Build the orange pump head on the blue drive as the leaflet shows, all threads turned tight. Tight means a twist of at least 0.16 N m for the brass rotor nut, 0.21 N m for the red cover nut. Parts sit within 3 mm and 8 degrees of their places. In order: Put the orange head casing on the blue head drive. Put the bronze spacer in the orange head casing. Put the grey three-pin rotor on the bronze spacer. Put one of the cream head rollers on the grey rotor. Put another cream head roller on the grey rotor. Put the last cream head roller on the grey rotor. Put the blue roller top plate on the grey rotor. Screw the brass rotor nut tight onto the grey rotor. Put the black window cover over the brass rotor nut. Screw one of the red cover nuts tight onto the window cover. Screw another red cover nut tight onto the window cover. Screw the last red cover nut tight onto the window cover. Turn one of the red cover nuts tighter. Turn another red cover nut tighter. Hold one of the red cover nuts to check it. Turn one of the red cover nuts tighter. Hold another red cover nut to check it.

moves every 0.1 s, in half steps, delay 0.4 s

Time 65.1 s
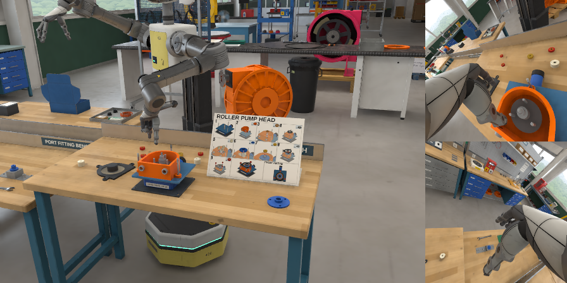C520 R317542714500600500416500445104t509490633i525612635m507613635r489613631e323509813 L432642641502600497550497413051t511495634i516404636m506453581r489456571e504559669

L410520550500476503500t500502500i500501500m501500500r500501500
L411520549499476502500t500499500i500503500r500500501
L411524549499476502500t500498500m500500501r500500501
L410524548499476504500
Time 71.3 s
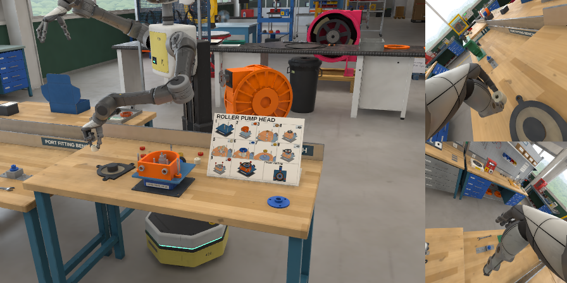C520 R317542714500600500416500445104t509490633i525612635m507613635r489613631e323509813 L359662677499600499588500453014t515469634i516426635m507451568r489453560e465594668

L590464452501530498500t499488497
L591466451501530498500t499488497e531462498
L591470451501532498500t499488497e526462499
L591470451500532497500t499488497
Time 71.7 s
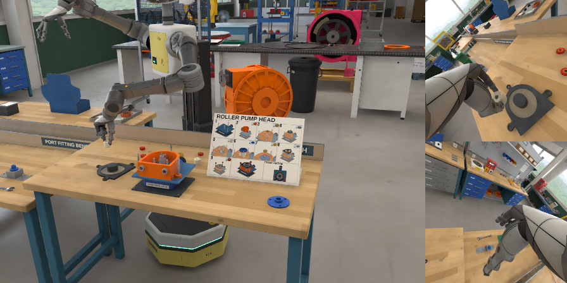C520 R317542714500600500416500445104t509490633i525612635m507613635r489613631e323509813 L379653666499600499575501434014t515469634i516426635m507451568r489453560e478581665

L594472450501532496500t499488497
L594476450502532497500t499488497
L594482450501532498500t499488497
L594486450498530499500t498488497i502513497
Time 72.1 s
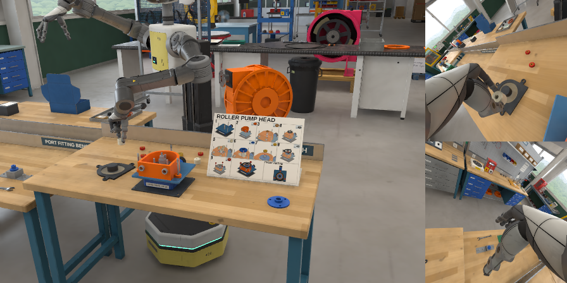C520 R317542714500600500416500445104t509490633i525612635m507613635r489613631e323509813 L398646655498600500557501418014t515469634i516426635m507451568r489453560e487572664

L594496450500530497500t498488497
L588508456500530497500t498488497
L563528469500524497500t498488497
L535546483500516497500t498488497
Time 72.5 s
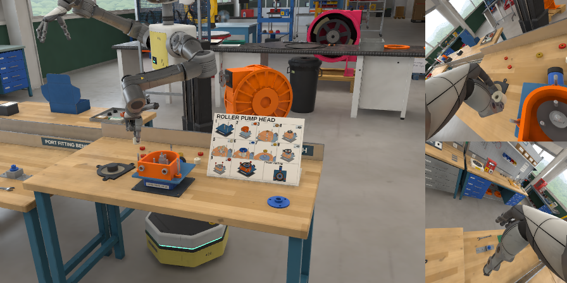C520 R317542714500600500416500445104t509490633i525612635m507613635r489613631e323509813 L418642643498600500536501407014t515469634i516427635m507451568r489453560e492566665

L514544495t498488497
L504532501498502499500t498488497e482520497
L502516504t498488497
Lt498488497
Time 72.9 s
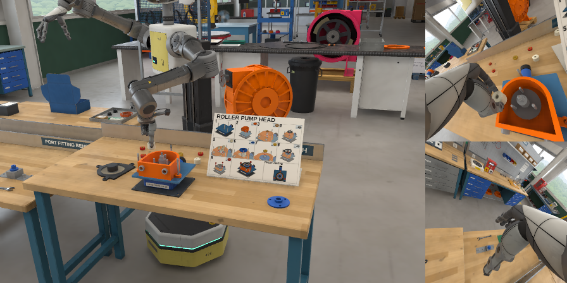C520 R317542714500600500416500445104t509490633i525612635m507613635r489613631e323509813 L434646634499600501517501402014t515470634i516427635m507451568r489453560e494567666

Lt498488497
Lt498488497
Lt498488497
Lt498488497
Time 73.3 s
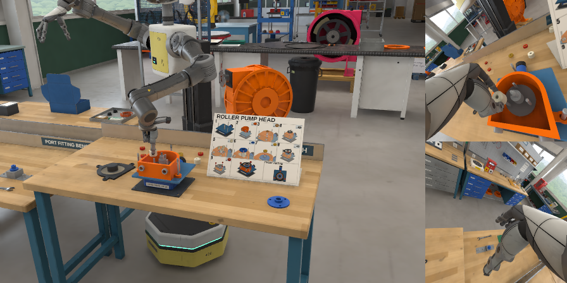C520 R316542714500600500416500445104t509490633i525612635m507613635r489613631e323509813 L435652633499600501515501401014t515470634i516427635m507451568r489453560e492571666

L500498503t498488497
L502500501t498488497
L503504500498500499500t497488497
L503508500t497488497
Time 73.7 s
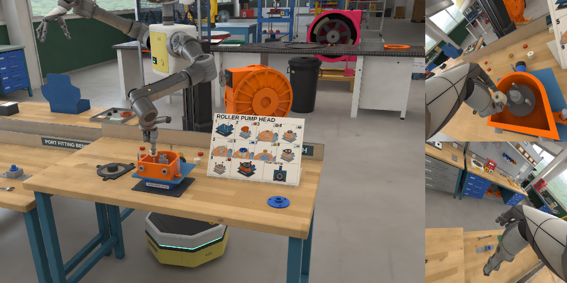C520 R317542714500600500416500445104t509490633i525612635m507613635r489613631e323509813 L435652634499600500515500401014t515470634i516427635m507451568r489453560e492571666

L500512503t497488497
L500514503t497488497
L500516503t497488497
L502514504t497488497
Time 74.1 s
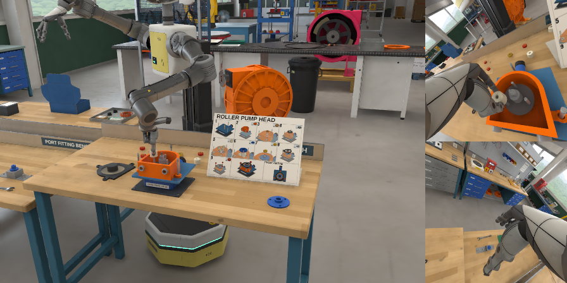C520 R317542714500600500416500445104t509490633i525612635m507613635r489613631e323509813 L435653633500600500516500401014t515470634i516427635m507451568r489453560e491571666

L502514504t497488497
L500520503t497488497
L499524504t497488497
L500518503t497488497
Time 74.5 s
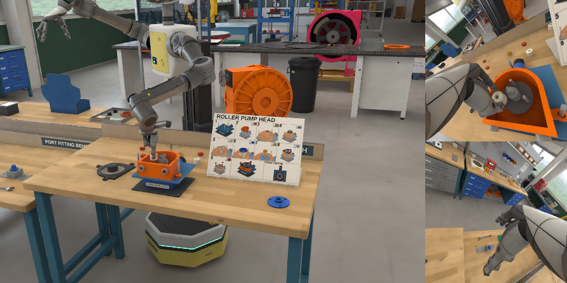C520 R316542714500600500416500445104t509490633i525612635m507613635r489613631e323509813 L435657633500600500515500401014t515470634i516427635m507451568r489453560e490574666

L500512503t497488497
L502508504t497488497
L502504504t497488497
L500500503t497488497
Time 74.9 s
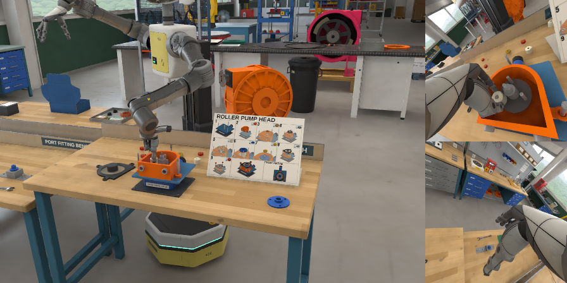C520 R317542714500600500416500445104t509490633i525612635m507613635r489613631e323509813 L435662633500600500516500401014t515470634i516427635m507451568r489453560e489577666

Lt497488497
Lt497488497
Lt497488497
Lt497488497
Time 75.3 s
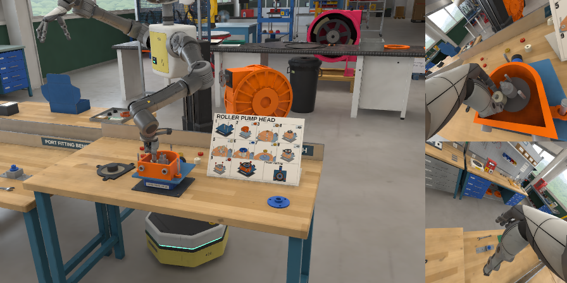C520 R317542714500600500416500445104t509490633i525612635m507613635r489613631e323509813 L435664633500600500515500401014t515470634i516427635m507451568r489453560e488579666

Lt497488497
Lt497491498i502509498
Lt499497499i501503499
Lt500501500i499500500
Li499499500
Li500499500
Lt500501500
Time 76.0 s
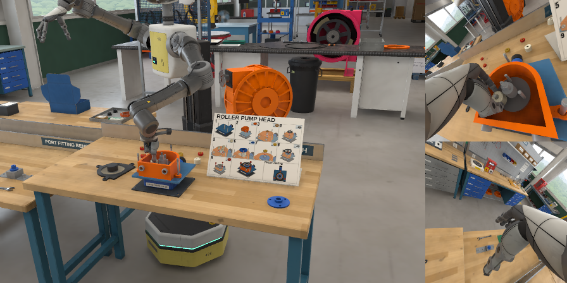C520 R317542714500600500416500445104t509490633i525612635m507613635r489613631e323509813 L435664633500600500515500401015t515470634i516427635m507451568r489453560e488579666

Lt499503500i500497500
Lt499504500i500496500
Lt499504500i500497500m500501503r500501502
Li500499500m500501506r500502506
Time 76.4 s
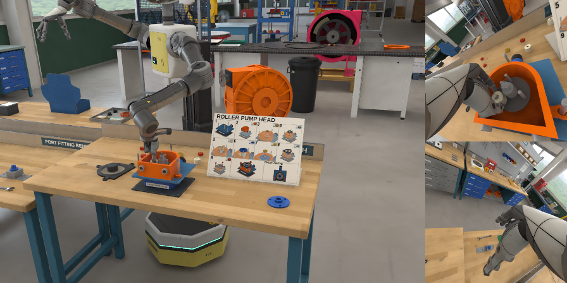C520 R317542714500600500416500445104t509490633i525612635m507613635r489613631e323509813 L435664633500600500515500401017t515472634i516425635m507451568r489453560e488579666

L501494506i500501500m500500506r500503507
L501474506m500500507r500502507
L500450503m500500506r500501505
L500432503m500500502
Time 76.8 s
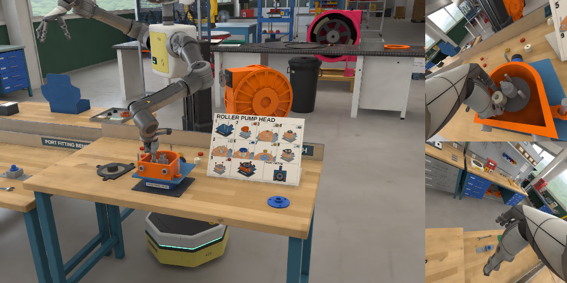C520 R317542714500600500416500445104t509490633i525612635m507613635r489613631e323509813 L435664633500600500515500401023t514475634i516422635m507452568r489453561e488579666

L502426504m500500502
L502434504r500500501e502466494
L500448503e496474495
L500470503m500500501
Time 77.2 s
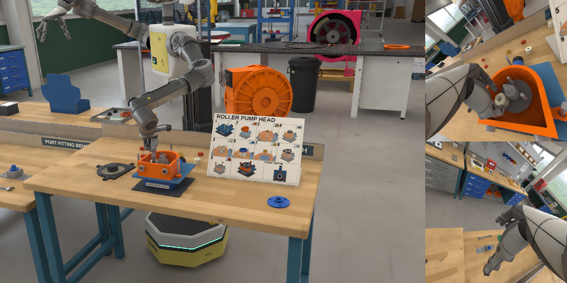C520 R316542714500600500416500445104t509490633i525612635m507613635r489613631e323509813 L435659633500600500515500401023t514477634i516422635m507452577r489457570e490575666

hold
hold
hold
hold
